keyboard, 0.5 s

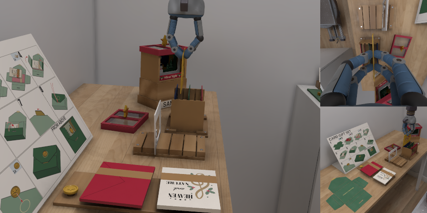R 68 159 964, 0 100 -1, -99 0 11, 0, tips 18 -7 146, 18 6 146, -18 7 146, -18 -7 146. Camera 383, 1 31 95, 100 -4 0

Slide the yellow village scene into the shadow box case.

> d5 f15 w33
